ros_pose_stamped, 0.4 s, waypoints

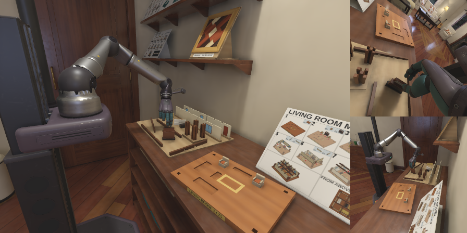R 476 114 113, 0 0 -100, -40 -91 0, 18, tips 15 31 124, 23 63 125, 6 63 125, -10 40 66, -21 39 60. Base. Camera 71 -690 460, 46 83 -32, 88 -48 2
pose: {position: {x: 0.4762, y: 0.1139, z: 0.1130}, orientation: {x: -0.978, y: 0.207, z: 0.001, w: 0.000}}
gripper: {position: 0.0176}
thumb: {thumb_x: 0.0153, thumb_y: 0.0305, thumb_z: 0.1243}
index: {index_x: 0.0235, index_y: 0.0633, index_z: 0.1254}
middle: {middle_x: 0.0060, middle_y: 0.0629, middle_z: 0.1253}
ring: {ring_x: -0.0100, ring_y: 0.0404, ring_z: 0.0657}
little: {little_x: -0.0214, little_y: 0.0388, little_z: 0.0596}
base: {forward: 0.0000, left: 0.0000, turn_left: 0.000}

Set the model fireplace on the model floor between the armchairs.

pose: {position: {x: 0.4770, y: 0.1135, z: 0.0860}, orientation: {x: -0.978, y: 0.207, z: 0.001, w: 0.001}}
gripper: {position: 0.0051}
thumb: {thumb_x: 0.0154, thumb_y: 0.0375, thumb_z: 0.1244}
index: {index_x: 0.0235, index_y: 0.0562, index_z: 0.1255}
middle: {middle_x: 0.0060, middle_y: 0.0557, middle_z: 0.1254}
little: {little_x: -0.0211, little_y: 0.0388, little_z: 0.0597}
base: {forward: 0.0000, left: 0.0001, turn_left: 0.000}
